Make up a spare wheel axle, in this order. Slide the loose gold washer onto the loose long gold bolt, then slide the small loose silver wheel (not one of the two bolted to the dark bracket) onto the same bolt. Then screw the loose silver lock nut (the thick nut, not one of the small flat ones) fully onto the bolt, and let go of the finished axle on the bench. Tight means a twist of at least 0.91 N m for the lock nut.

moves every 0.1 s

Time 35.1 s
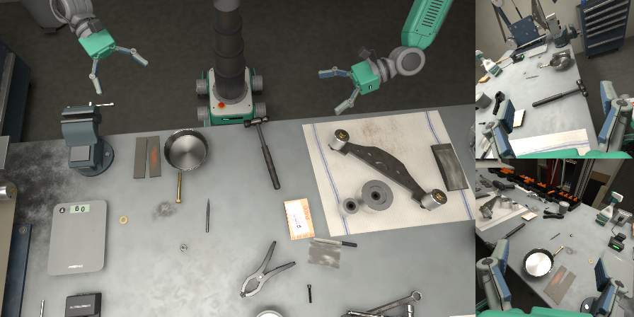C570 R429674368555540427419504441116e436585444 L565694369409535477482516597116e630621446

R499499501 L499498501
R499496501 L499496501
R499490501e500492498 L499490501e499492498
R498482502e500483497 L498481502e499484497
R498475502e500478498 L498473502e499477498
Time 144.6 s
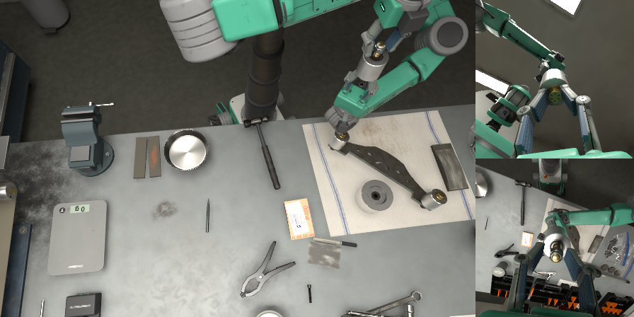C570 R572627353506600501598494520033e488595343 L574651353494400497581496441020e642676401

hold
R499498502
hold
hold
R499498502500502500500 L500498502500497500500
R499499502501511500500 L500498502499486500500
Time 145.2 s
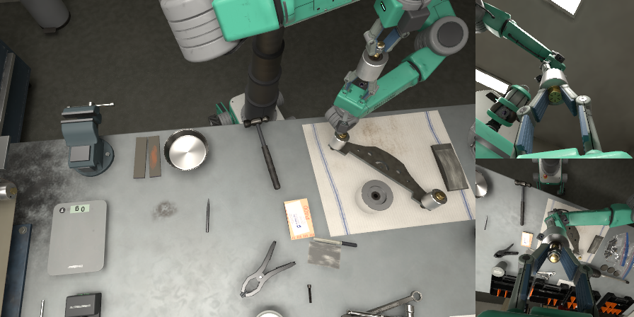C570 R572627354506600501598494520020e488595343 L574651353494400498581496442020e643676401

R499499502501522500500 L500498502498472499500
R499498501501532501500 L501497502497458499500
R499498502502539501500 L501497502497449499500
R499498502502542501500 L501497503497444499500
R499499502502543501500 L501497503496443499500
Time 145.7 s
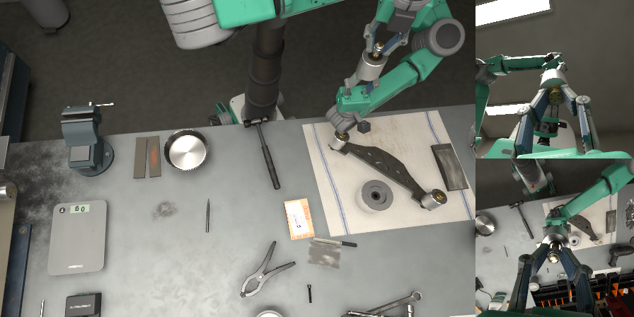C570 R572627354506600502596495471020e486591346 L575651353493400497600493503020e643681404

R499498501502544501500 L500497504496443499500
R500499501502543500500 L499498504496444500500
R499499501502543500500 L499498503496443499500
R499498502502543500500 L498497503496443499500
R499498502502544501500 L498497503496443499500e494519509
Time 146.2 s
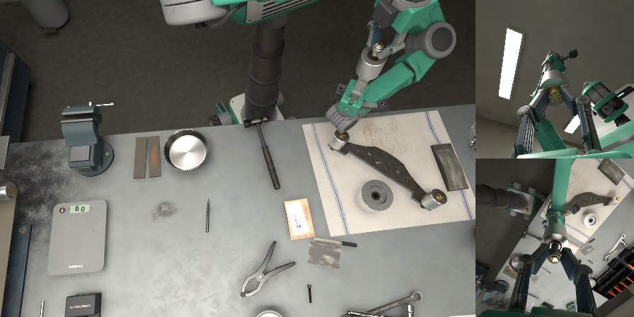C570 R572627354506600502541500409020e485585350 L575650354493400498539495592020e643688408

R499498502502543501500 L498498503497444499500
R500499501501543501500 L498498502497443499500
R499498501501543501500e501486515 L498498502497443499500
R499498502502544501500 L498498502497443499500
R499498502502543501500 L498497502497444499500
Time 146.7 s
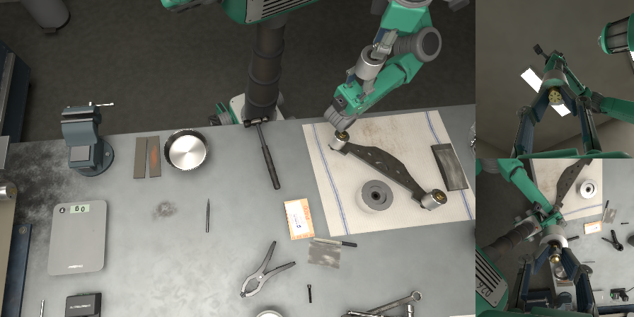C570 R572627353506600502464504407020e484578357 L574650355494400498442502582020e640698413

R499498502502543501500 L498498501496444499500
R499499502502543500500 L498498500496443499500
R499499502502543500500 L498498499497443499500
R499498502502542500500e503497504 L498498500497445499500
R500498502502536500500e503502498 L498497500497452499500
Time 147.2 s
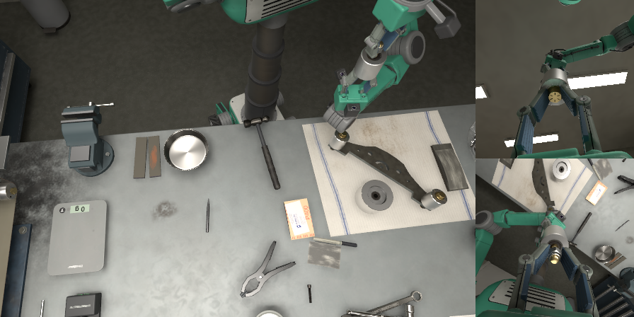C570 R572627354505600501409505458020e484572364 L573650355494400498400506494020e634707418

R500499501502528500500e502505494 L498498500498463499500
R500499501501517500500 L499498500500479499500
L499498500501491499500
hold
L499497502500499500500
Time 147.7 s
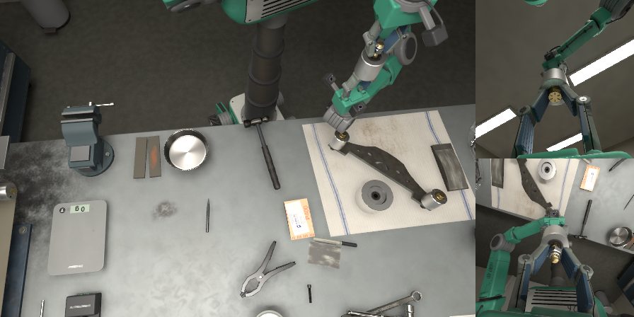C570 R572627353505600501402506483021e484573363 L573651354494400498408507460020e631710420

hold
R499498502500498500500
R499498502500494500500 L499498501500501500500
R499498502500491500500 L499498501500502500500
R499498501499490499500 L499498501500502500500
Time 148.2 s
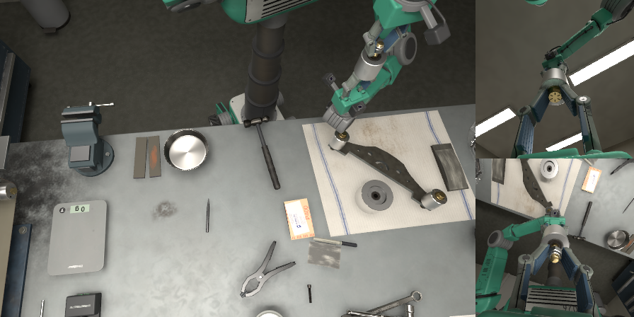C570 R572627354505600502403505476021e484574362 L573651354494400498408506462020e631710420

R500498501499493499500
L499497502500501499500
R500498502500500500500
hold
L499498502500499500500
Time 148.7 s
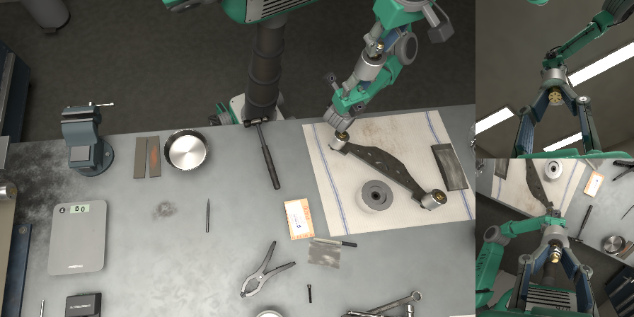C570 R572627354506600501405506469020e484574362 L573651354494400498407507464020e631710420

hold
L499497501500499500540
L499497501500499500540
L500497501500499500540
L500498502500499499540
L499498502500499499540
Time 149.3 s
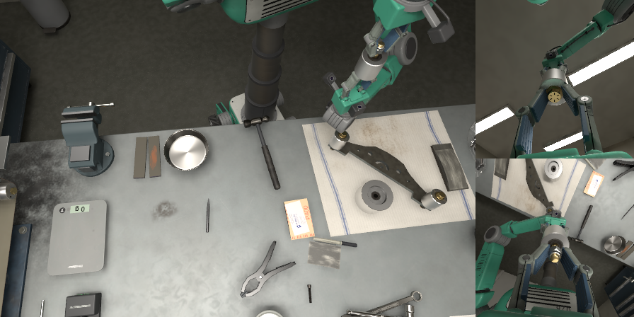C570 R572627354506600501405506469020e484574362 L573651354494400497407507463035e631710420

L499498502500500500532
hold
hold
hold
hold
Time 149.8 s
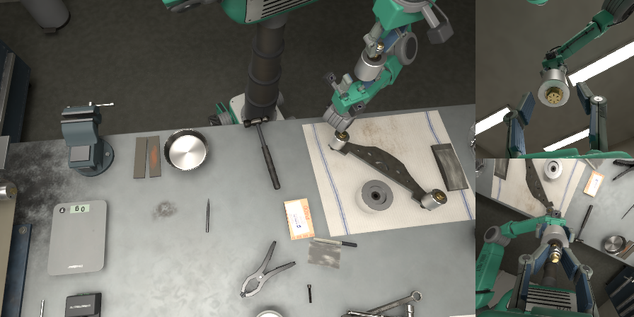C570 R572628354506600501405506470019e484574362 L573650354494400497407507463066e631710420

R499495502 L500502501
R499490502 L501508501501500500500
R499486502 L502514502504501500500
R499484502 L504515501508502500500
R499483502 L506514501512504501500
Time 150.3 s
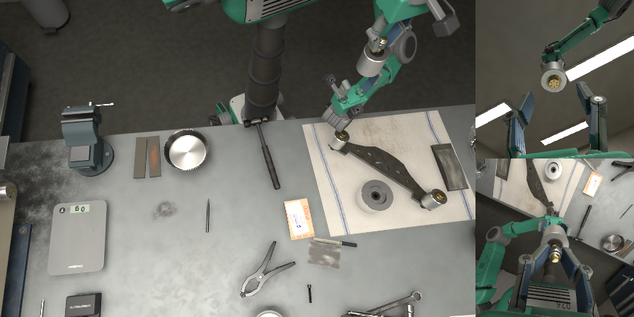C570 R572624354506600501405506470019e484573363 L574656354494401491407509465066e633712423

R500484502 L508512500515505501500
R500489502 L508511499518505501500
R500493502 L509509499519506501500
L508508499518506501500e514507525
L508507498518506501500
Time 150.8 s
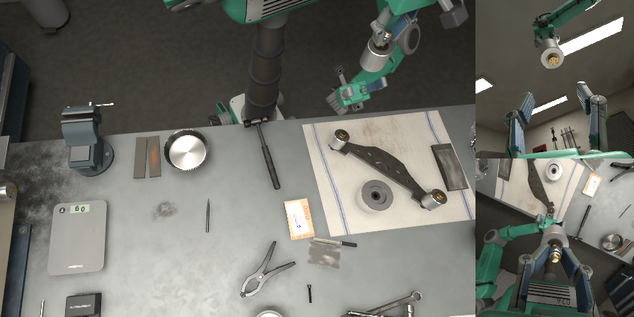C570 R572619354506600501405506470019e485573364 L579662353493408462404516479066e640716435

L508506498519505500500
L508506498519505500500
L508506499518505501500
L508505499518505501500
L508505500519506501500
